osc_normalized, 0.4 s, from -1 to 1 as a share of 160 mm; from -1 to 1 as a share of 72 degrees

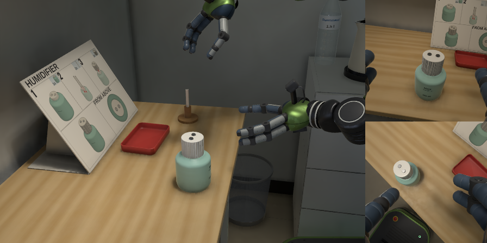R 501 -19 324, 43 34 -84, 62 -79 0, 66, tips 0 -42 145, 12 41 147, -12 41 147. L 401 134 194, 97 -10 -20, -11 -99 0, 124, tips 0 71 146, 12 -70 147, -12 -70 147. Base. Camera 497 919 589, 5 -89 -44, -100 -4 -4

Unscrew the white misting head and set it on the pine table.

[-0.004, 0.008, 0.002, 0.001, 0.001, 0.000, -0.05, 0.000, 0.000, 0.000, 0.000, 0.000, 0.000, 0.000, 0.000, 0.000, -0.003, 0.005, 0.000, 0.000, 0.000, 0.000, -0.96, 0.000, 0.000, 0.000, 0.000, 0.000, 0.000, 0.000, 0.000, 0.000, 0.077, -0.109, -0.009]
